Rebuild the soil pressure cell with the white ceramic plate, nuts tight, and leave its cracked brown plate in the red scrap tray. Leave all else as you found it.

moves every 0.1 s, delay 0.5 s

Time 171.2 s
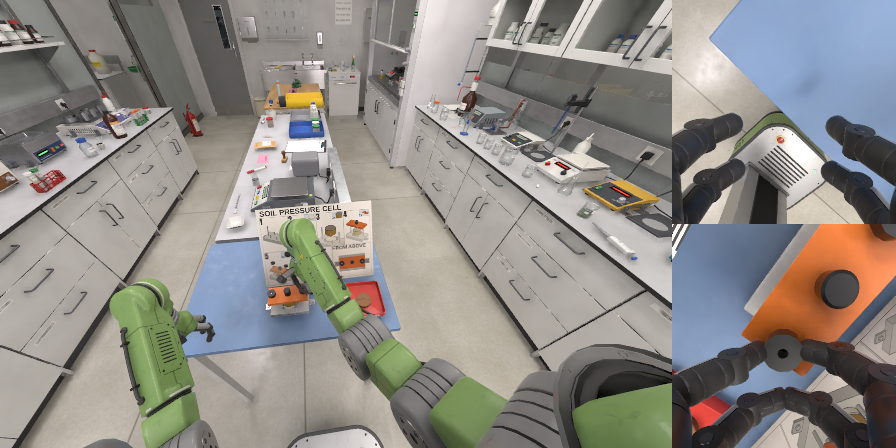C543 R473666350500600500443500582018t519483644i518517645m482504642r482496641e514626288 L395671305500600500562500579057t518536646i518463646m482464646r482536646e438625244

R501497504499468500500t500499499
R500497506499449500500t500499499i500501499m500500499r500499499
R499499507500443500500m500500499
R497500507500442500500
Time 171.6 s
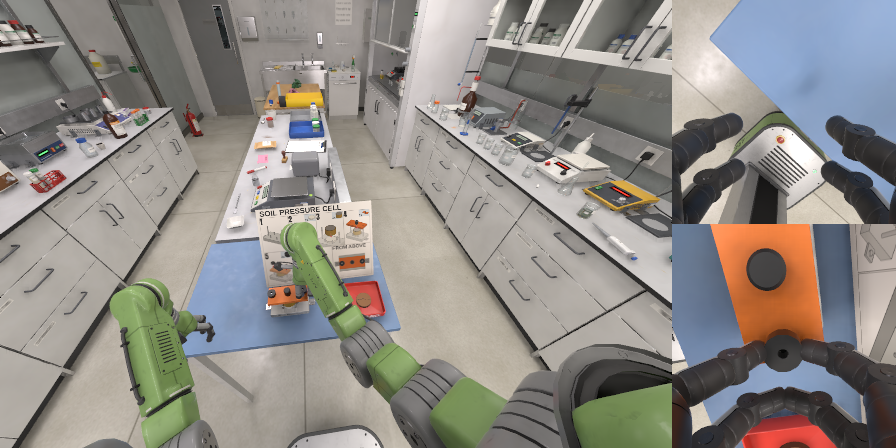C543 R473666347500600500516500599020t519482644i518518646m482505643r482495643e515629287 L395671305500600500562500579057t518536646i518463646m482464646r482536646e438625244

R495499506500441500500
R494499504500441500500
R493499502500442500500
R493500500500442500500t500495503i500502501m500508504r500492504
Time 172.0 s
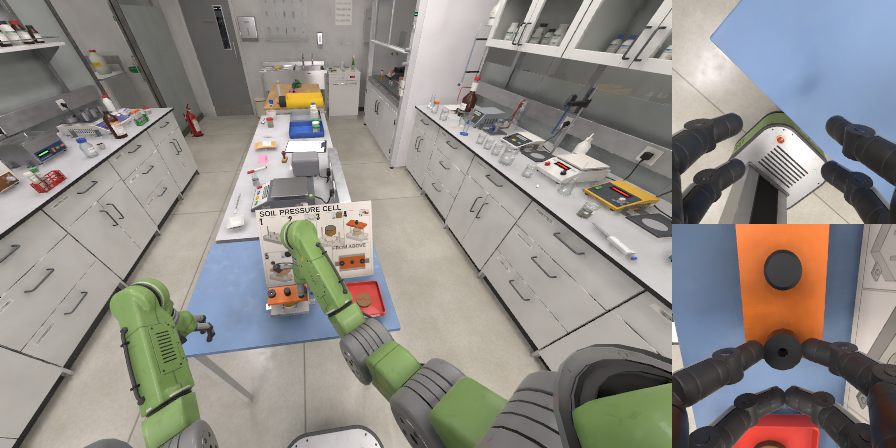C543 R473665349500600500465500594025t519479644i518520646m482507643r482493642e514626289 L395671306500600500562500579057t518536646i518463646m482464646r482536646e438625244

R493500499500442501500t500512497i500478491m500485494r500515494
R494501498500453501500t500531485i500455472m500463474r500537474
R498500498501476500500t500542471i500445451m500451451r500549451
Rm500455454r500545454
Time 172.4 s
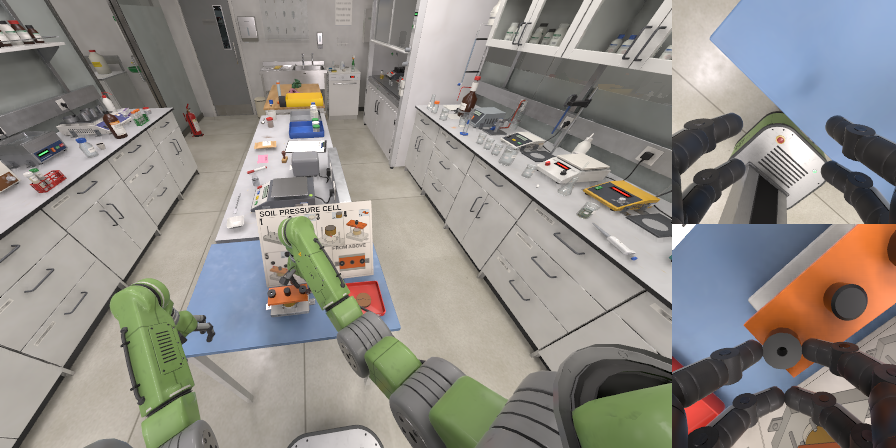C543 R470665352501600500402501521025t519479644i518520645m482507642r482492642e512622291 L395671305500600500562500579057t518536646i518463646m482464646r482536646e438625244

Rt499541472i500446451m500454453r500547453
hold
Ri500445451
R502499499500502500500
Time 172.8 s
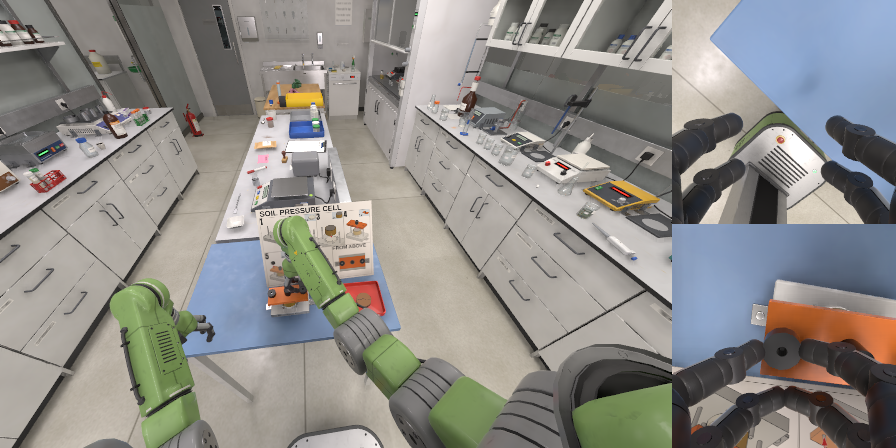C543 R467666352500600500409500459019t519481644i518516644m482505642r482495642e511621291 L395671305500600500562500579057t518536646i518463646m482464646r482536646e438625244

R505499500500521500500
R508499501500544500500
R510499500500555500500
R510499498500557500500
